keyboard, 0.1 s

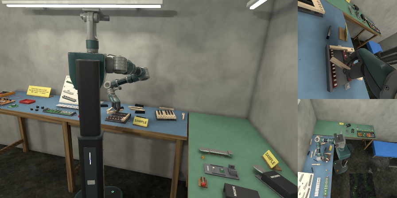R -251 519 1389, 0 100 -1, 65 -1 -76, 8, tips 15 36 124, 24 58 125, 6 58 125, -10 43 56, -22 41 51. Base. Camera 590, 1 28 96, 100 -5 0

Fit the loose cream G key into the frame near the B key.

> d8 s5 q7 x8
